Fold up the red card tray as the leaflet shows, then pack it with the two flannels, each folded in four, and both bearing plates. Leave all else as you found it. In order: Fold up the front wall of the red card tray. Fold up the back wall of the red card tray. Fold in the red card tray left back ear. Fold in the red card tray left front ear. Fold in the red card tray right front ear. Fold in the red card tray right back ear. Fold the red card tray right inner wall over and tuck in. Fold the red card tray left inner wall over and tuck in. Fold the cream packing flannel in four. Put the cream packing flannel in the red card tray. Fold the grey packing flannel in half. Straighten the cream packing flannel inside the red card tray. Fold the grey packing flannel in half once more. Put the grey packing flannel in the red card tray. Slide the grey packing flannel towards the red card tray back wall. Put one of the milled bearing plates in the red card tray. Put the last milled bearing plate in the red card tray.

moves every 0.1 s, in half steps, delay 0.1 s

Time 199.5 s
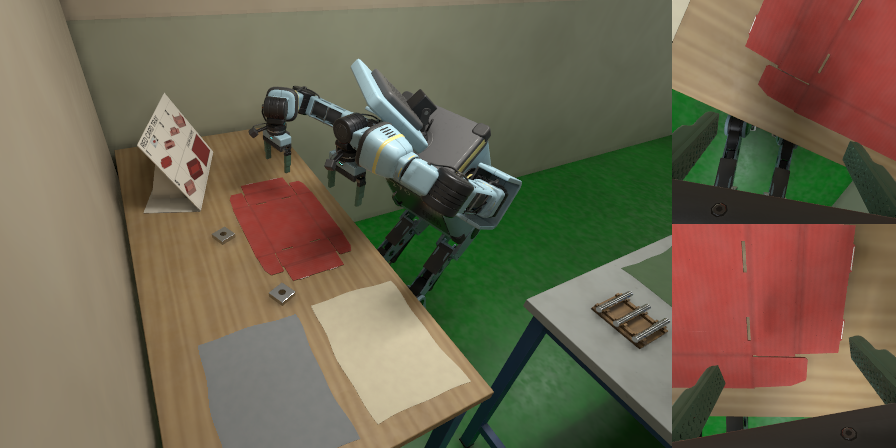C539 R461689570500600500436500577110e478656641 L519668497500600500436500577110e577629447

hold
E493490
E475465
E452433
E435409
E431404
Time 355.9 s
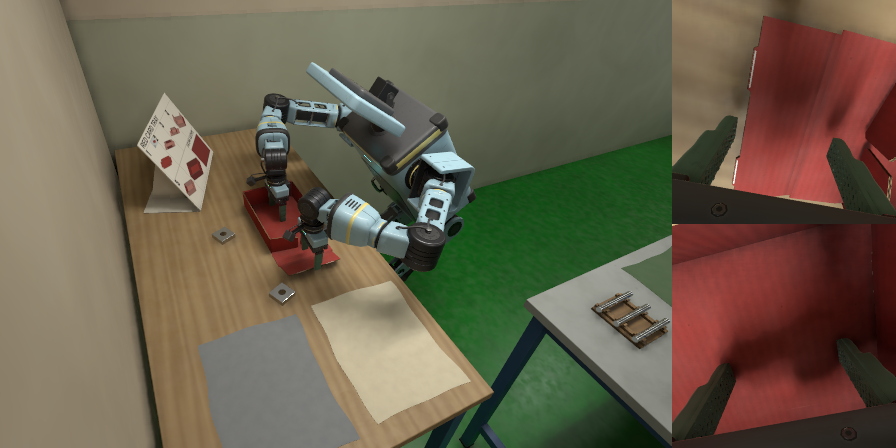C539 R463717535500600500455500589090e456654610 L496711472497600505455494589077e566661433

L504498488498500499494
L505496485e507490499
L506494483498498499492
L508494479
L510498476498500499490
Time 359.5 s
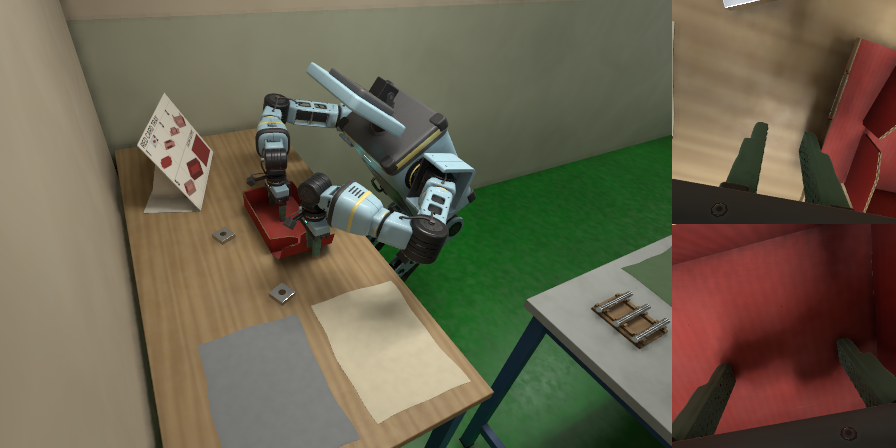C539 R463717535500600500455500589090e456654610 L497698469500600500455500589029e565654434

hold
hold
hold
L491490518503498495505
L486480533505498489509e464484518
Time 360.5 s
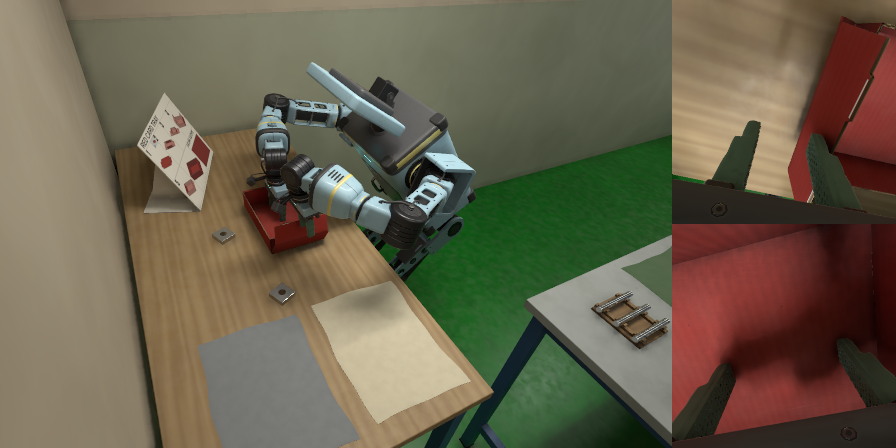C539 R463717535500600500455500589090e456654610 L492690484517598509454500589045e549649443

L493500541514502476505e461490530
L495504538513500478500e469488527
L496508531511500479503e474488525
L499510524510500480500e473496522
L501508521508500484500e482508513
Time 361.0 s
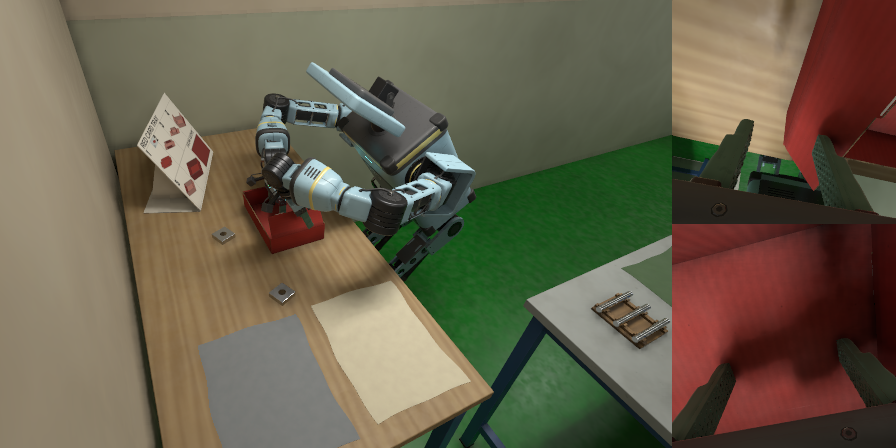C539 R463717535500600500455500589090e456654610 L491690493536591518454500589053e541646450

L503510517507500486500e481516511
L504514515507500486500e484514510
L503518513507500490500e486516506
L502520510504502491503e488518505
L501520507504502493503e491514504
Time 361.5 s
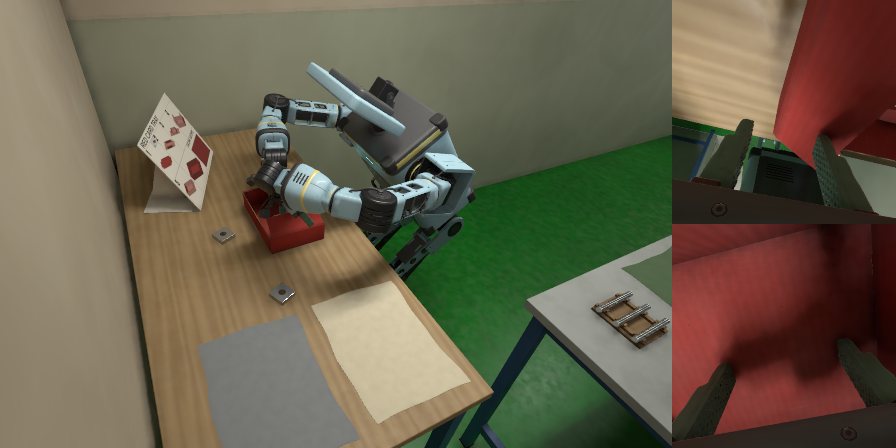C539 R463717535500600500455500589090e456654610 L492693498548584525454500589053e536650453

L502522505503500495500
L501522503
L499522502
L500520500
L500518500498502499495
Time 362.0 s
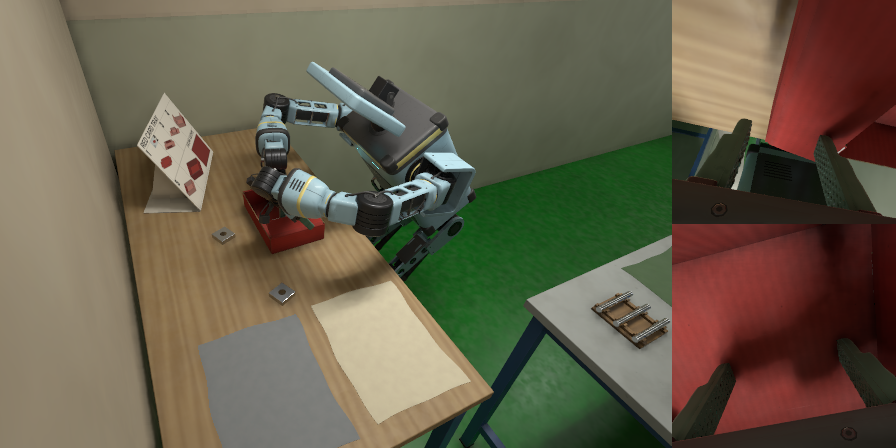C539 R463717535500600500455500589090e456654610 L492697499550582527454500589056e535652454

L500516500
L500516500500500500495
L500516500500500500500
L498516499
hold
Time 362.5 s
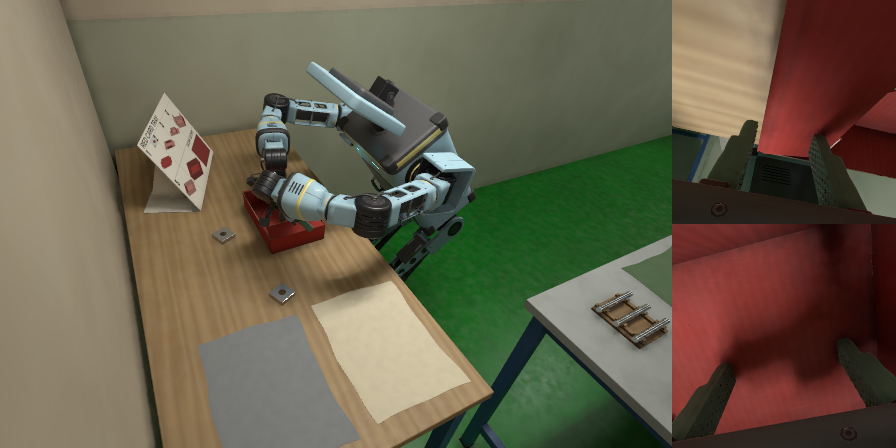C539 R463717535500600500455500589090e456654610 L491700500550582527454499589046e534654454

hold
hold
L502510496498500499496
L502514496498500499492
L499516497
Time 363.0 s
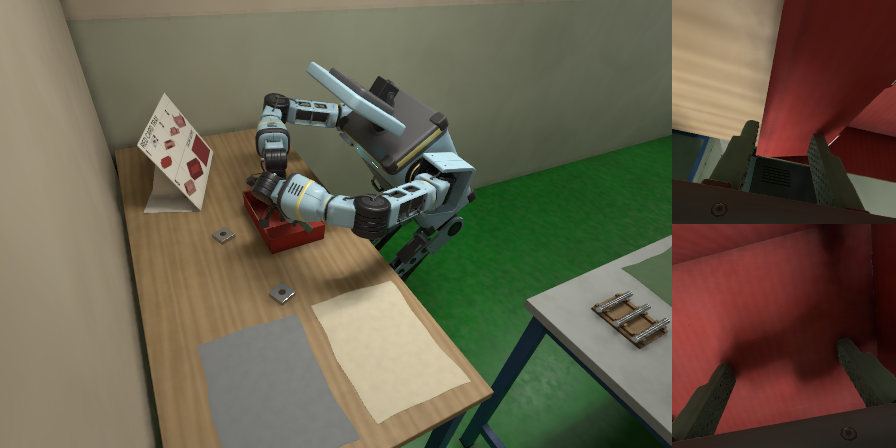C539 R463717535500600500455500589090e456654610 L492702500551582526454500589040e534655454

L499514497500500500495
L500514496
L500514496500500500494
L500514496
L500516496497500501494
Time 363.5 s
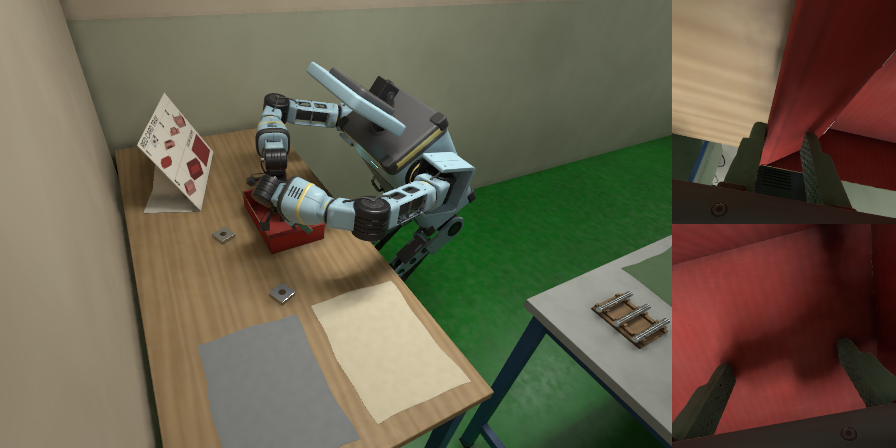C539 R463717535500600500455500589090e456654610 L492704500551582527454500589031e534656453

L500518496
L499520497500500500490
L500522496
L498524499500500500493
L499526497
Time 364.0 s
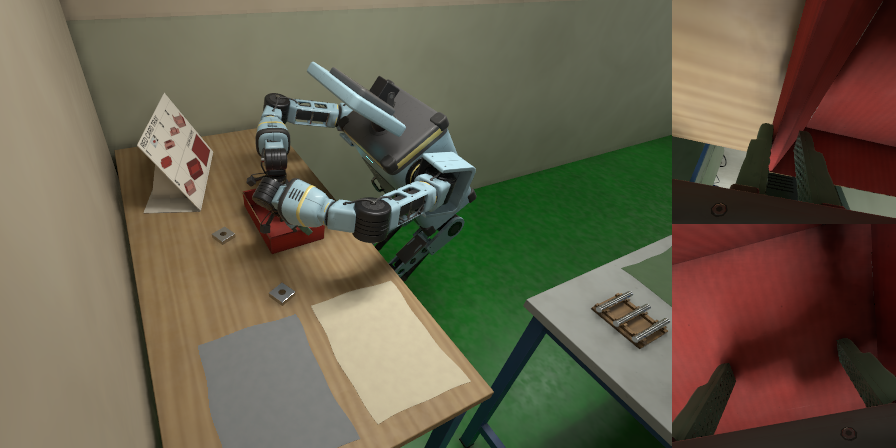C539 R463717535500600500455500589090e456654610 L492706499551582526455500589020e535657453

L499528497499500502492
L500532496
R502524501 L500536496
L501540494
L502544492
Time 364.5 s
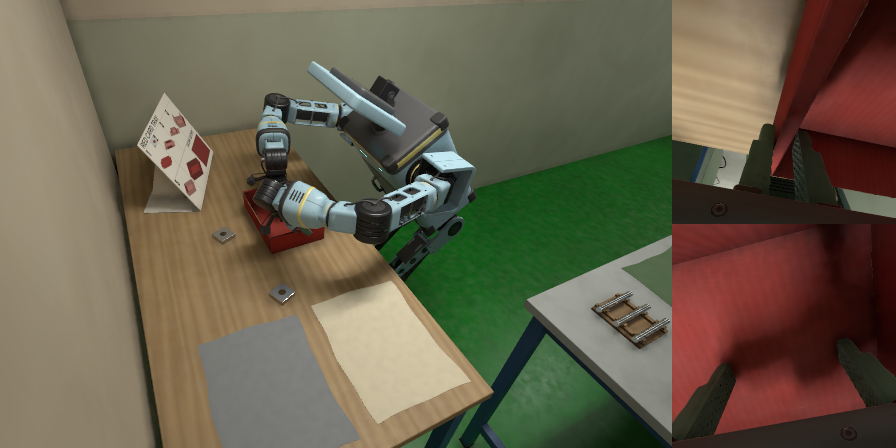C539 R463717535499600500455500589090e456654610 L492706498551582527455499589018e535658452

L503546490
L503546490
L503544490494498499500
L503544490
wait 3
L503538490e501502498
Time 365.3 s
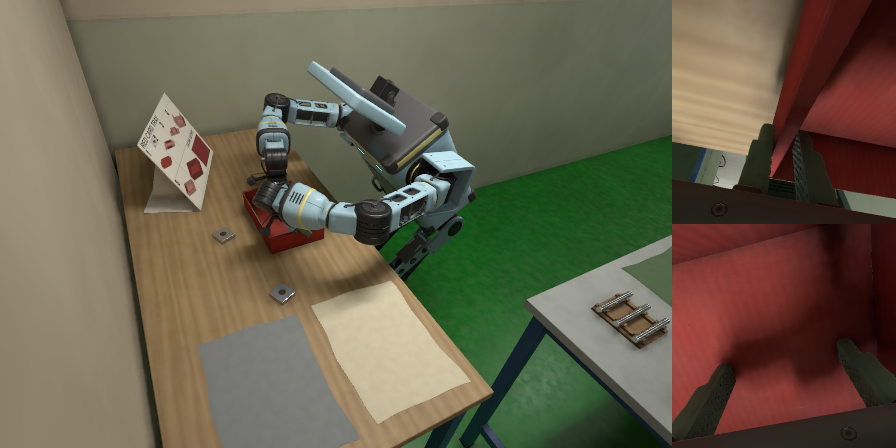C539 R463717535499600500455500589090e456654610 L492707498551581528455497589018e535658452

L503530490
L503524490
L503516490
L503512490
L503506490
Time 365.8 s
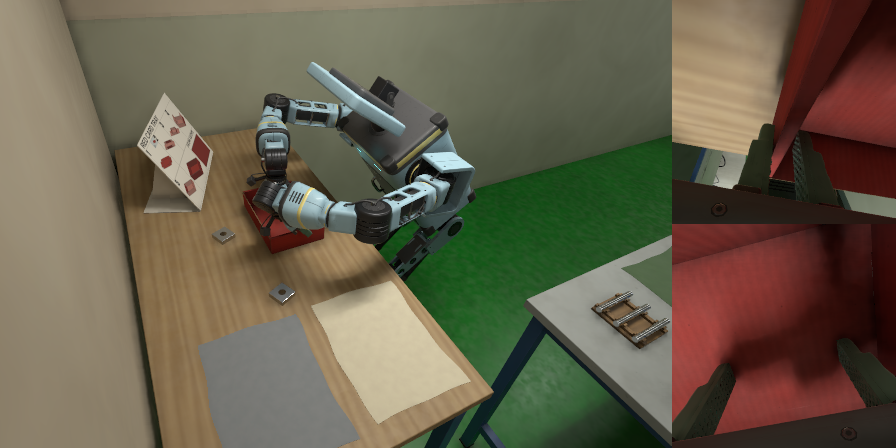C539 R463717535500600500455500589090e456654610 L492707498551581528455497589018e535657452

L503504490
L503500490
hold
hold
hold
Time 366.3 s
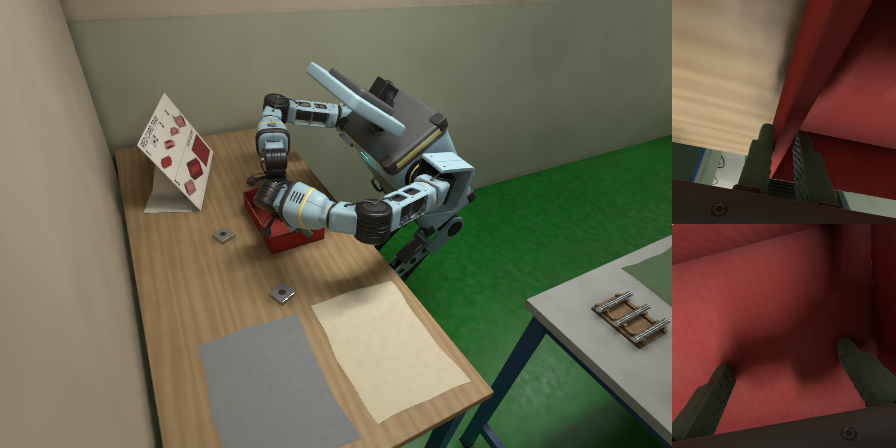C539 R463717535500600500455500589090e456654610 L493707498550582528454498589018e536657452

R501522503
hold
L501500494
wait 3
L500502496496500498510
L499502497496500498507
L498506499
L498510499
L498514499
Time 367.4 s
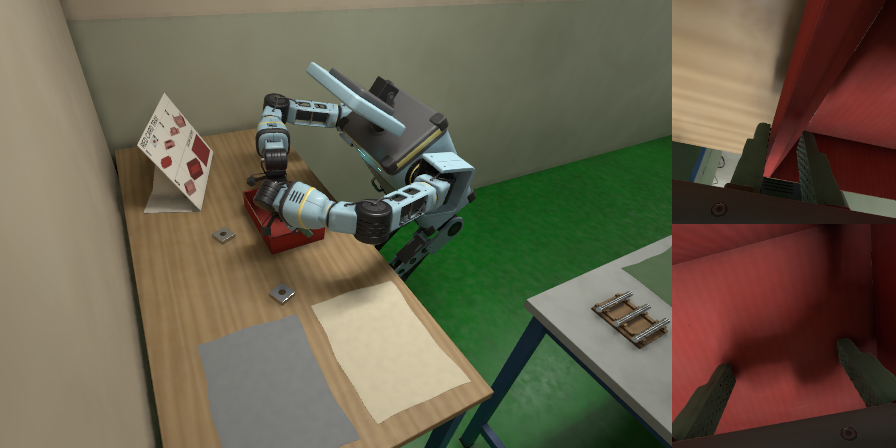C539 R463717535500600500455500589090e456654610 L493707498551582527454499589025e535657452

L498516499
L498518499
L498518499497500501497
L499514497
L500508496498500499496
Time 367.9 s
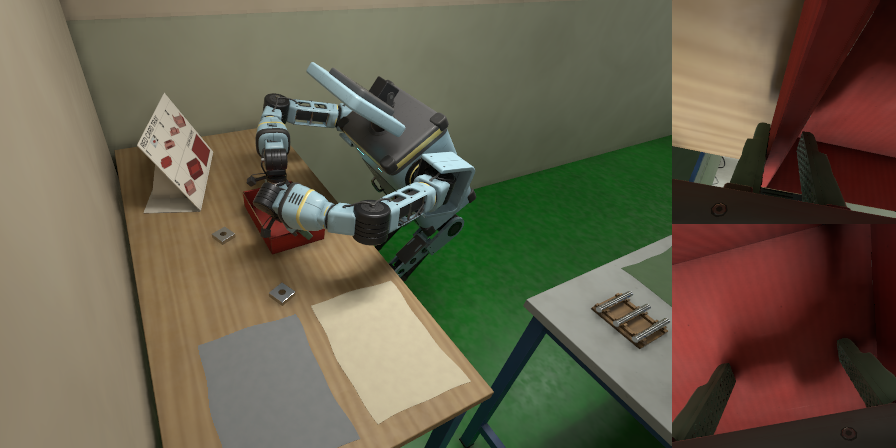C539 R463717535500600500455500589090e456654610 L492710499551582526454500589024e535658452

hold
L501506494
L502504492
L504504488498500499492
L504502488
L504502488
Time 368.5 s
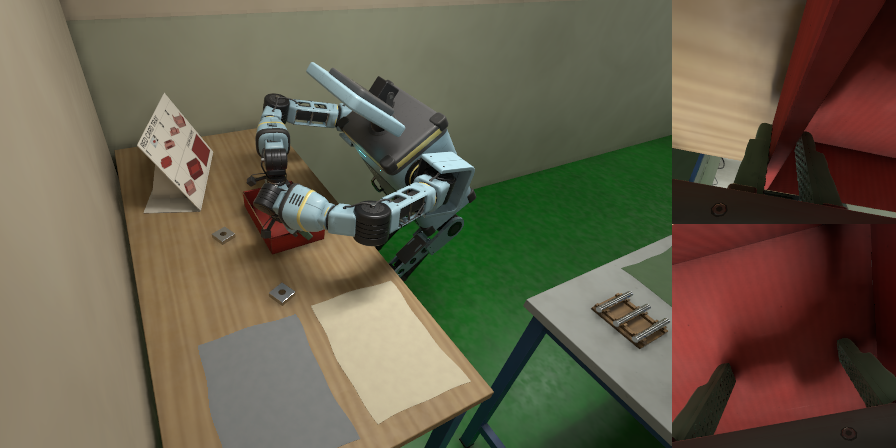C539 R463717535500600500455500589090e456654610 L493710498550582528454498589022e535659452

L504500487
L505500485
R498524504 L505500485495500497490
hold
L504500488495500497490
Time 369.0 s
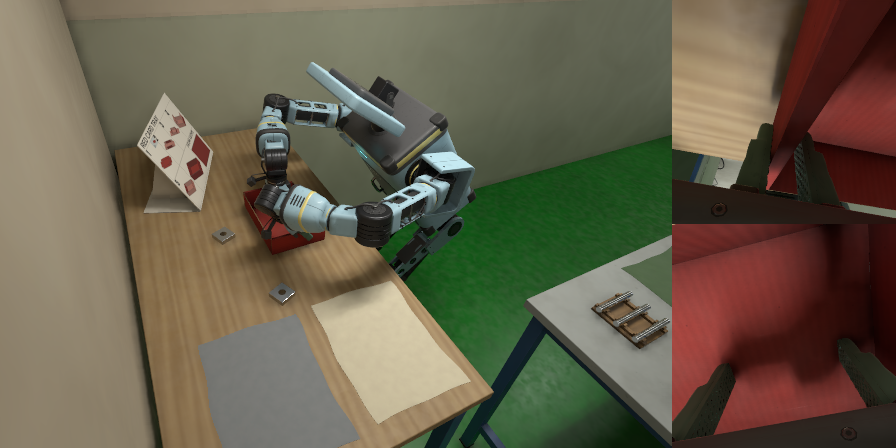C539 R463717534500600500455500589090e456654610 L493710497550582528454497589020e536659451

hold
L503500490493500496493
hold
hold
hold
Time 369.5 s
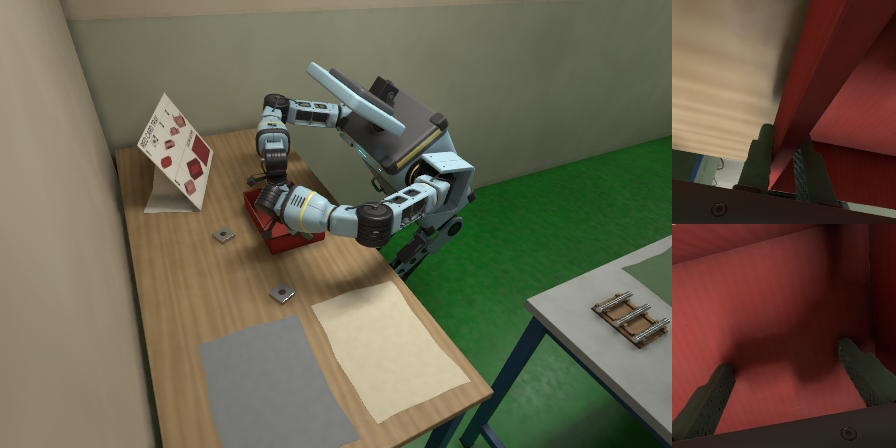C539 R463717534500600500455500589090e456654610 L493710497550582528454497589018e536659451

hold
L504500488495500497510
L504500487495500497508
R498522504 L503498490
L504498488
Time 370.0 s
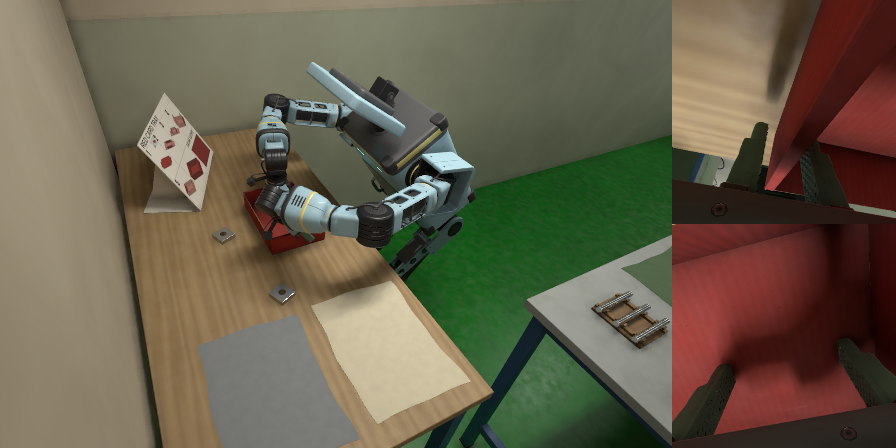C539 R463717534500600500455500589090e456654610 L494710496550582527454499589028e537659451

L504496487
L504496484
L504498487
L504500487
L504498487
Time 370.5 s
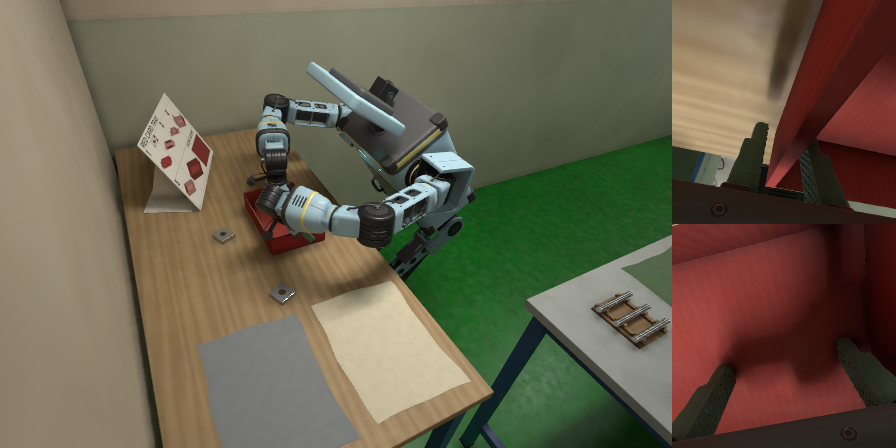C539 R463717534500600500455500589090e456654610 L494709495550582527454499589028e537658450

hold
L504500488
R500524504
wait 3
L500502496495500497500
L498502499491500496506
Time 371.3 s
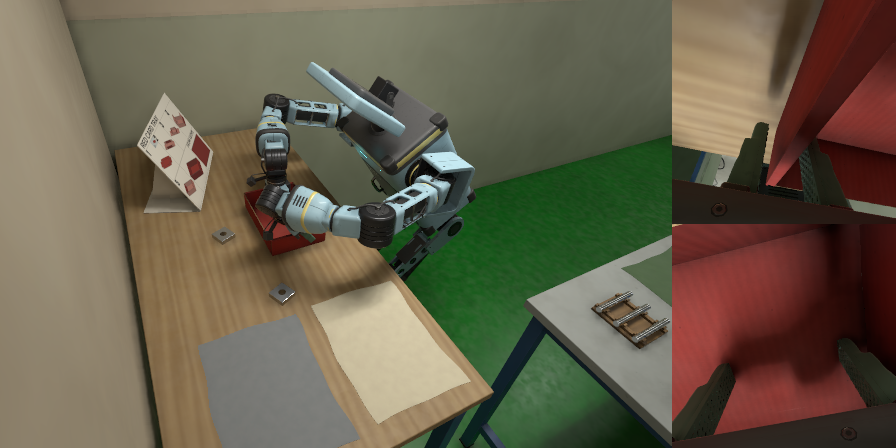C539 R463717534500600500455500589090e456654610 L494709495550582527454499589028e538658450

L497504501488502492500
L496506504488502492500
L496506504491500496500
L497508501493500496494
L497508501
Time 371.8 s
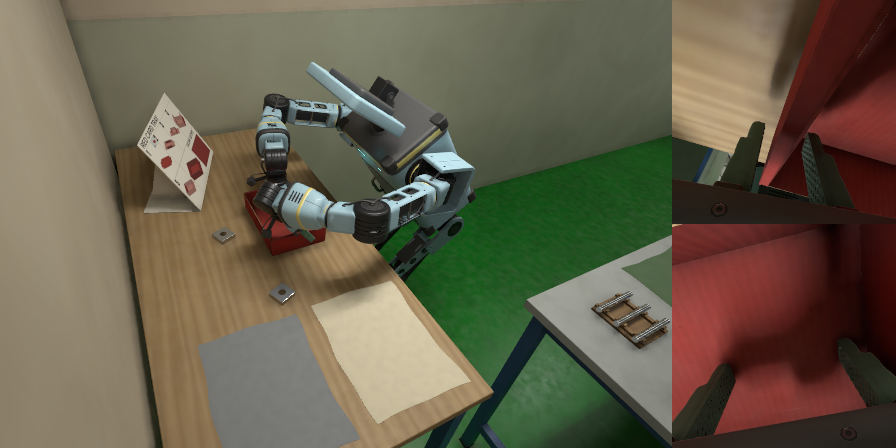C539 R463717534500600500455500589090e456654610 L494709496554582520454509589034e534657453

L497506501
hold
L498502499500500500493
hold
L498502499
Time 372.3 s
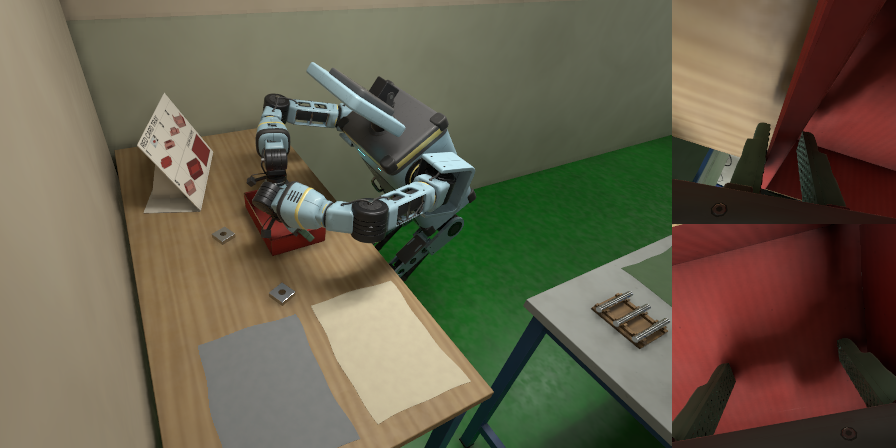C539 R463717534500600500455500589090e456654610 L494710496555582519455510589025e534658454

hold
L498502499498500499490
L498502499500500500490
L498502499502500501500
L497502501502500501500e503492499
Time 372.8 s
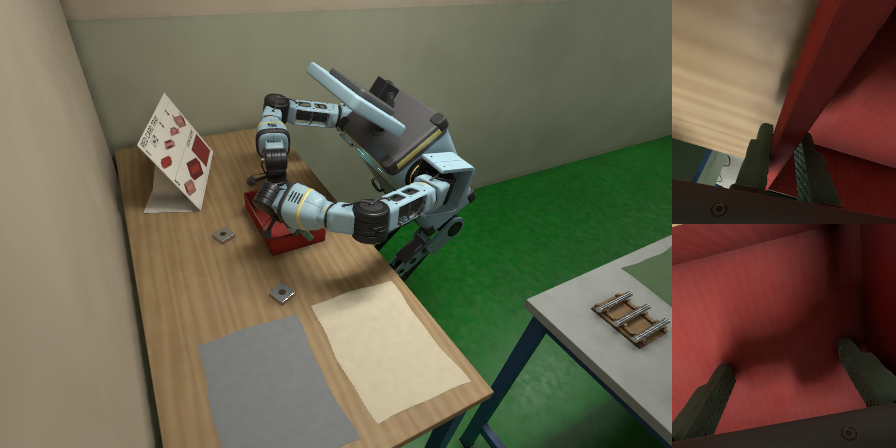C539 R463717534500600500455500589090e456654610 L494710496554582521454507589019e534658453

L497502501502500501490
L498502499502500501491
L497502501502500501500
L497500501502500501500
L497500501504500502493
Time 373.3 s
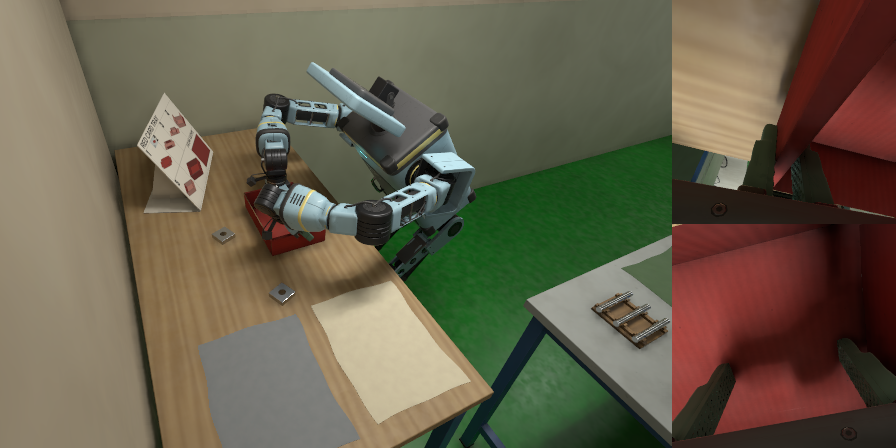C539 R463717534500600500455500589090e456654610 L494710496552582524454503589014e536657452

L497500501504500502500
L497500501504500502500
hold
hold
hold
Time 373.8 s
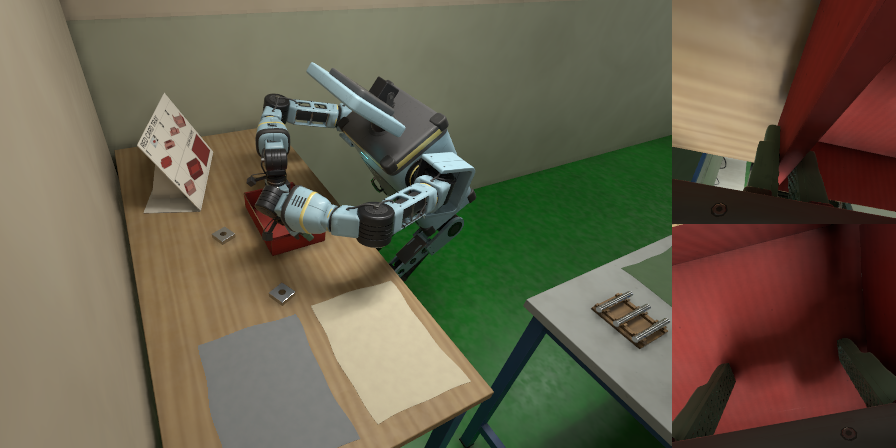C539 R463717535500600500455500589090e456654610 L494710495551582526455499589009e537658450

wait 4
L495504502
L495508502
L495512502
L496516503
L497520501
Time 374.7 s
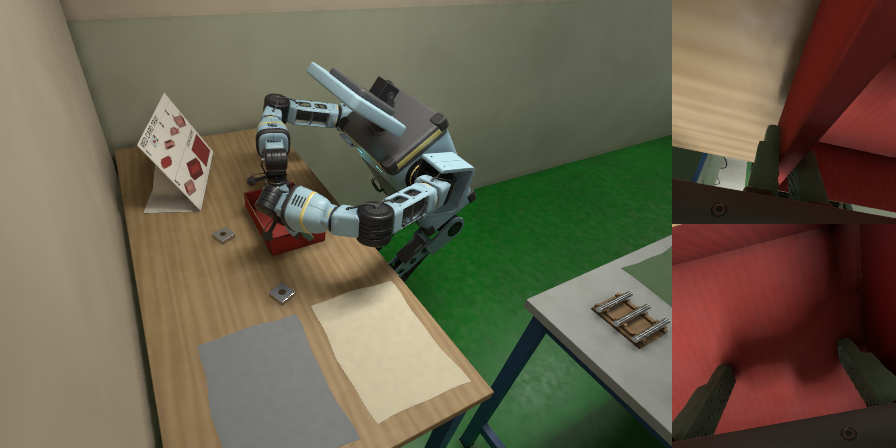C539 R463717535500600500455500589090e456654610 L494710495551582526455500589009e537658451

L497522501
L496524500
L496528500
L497528501
L497528501
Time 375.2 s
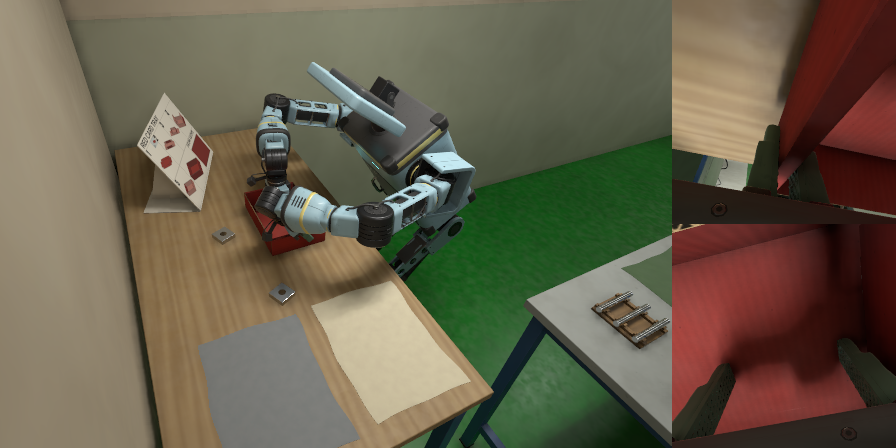C539 R463717535500600500455500589090e456654610 L494711495551582526455500589010e537659451

L497528501
L499530502
L499530502
L499530502
L499528502
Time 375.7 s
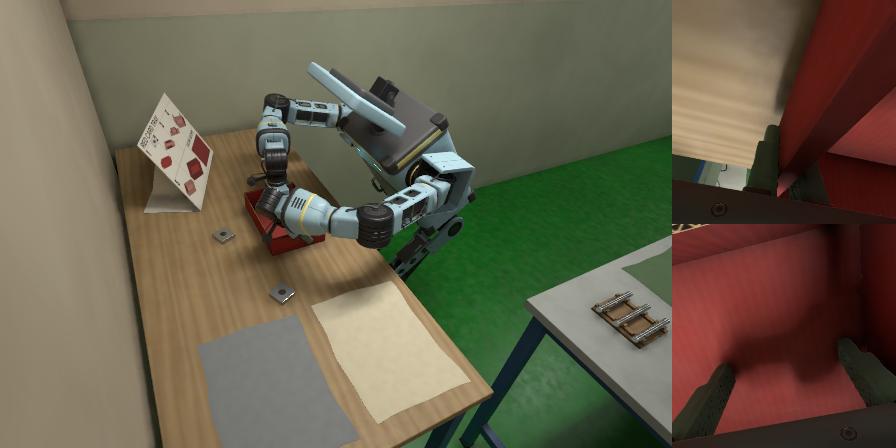C539 R463717535500600500455500589090e456654610 L494713495550582526455499589010e537660451

L499528502
L499530502
L499532502
L501534503
L501534503
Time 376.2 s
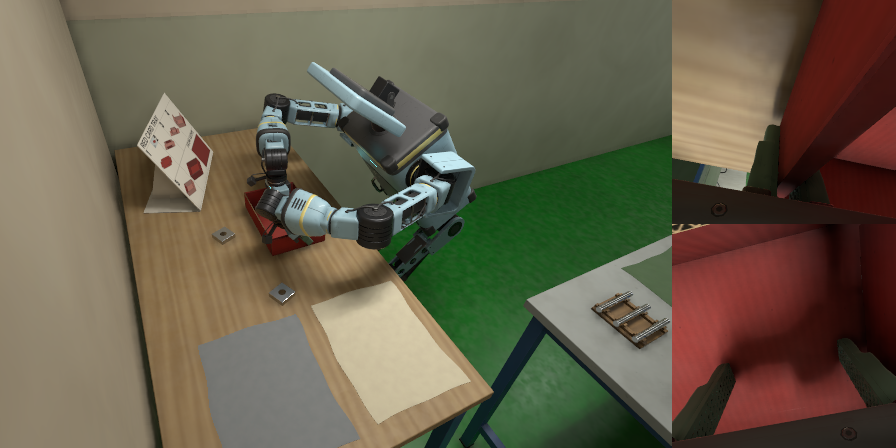C539 R463717535499600500455500589090e456654610 L494714495550583525455499590010e537660450

L501534503
hold
hold
hold
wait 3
R500522504 L503522504
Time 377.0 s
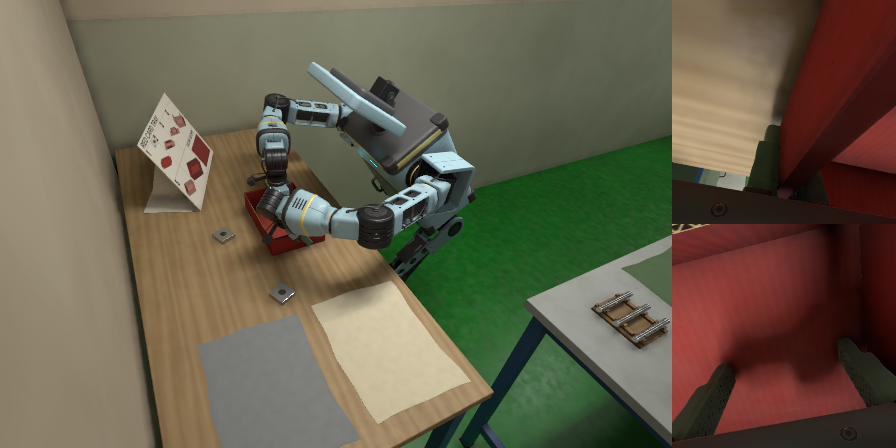C539 R463717535499600500455500589090e456654610 L493714495548584525455500590009e537660450

R500518504 L503512504504498493510
R500516504 L503504504
R500512504 L503496504
R500506504 L503492504
R500498504501500498491 L501488503
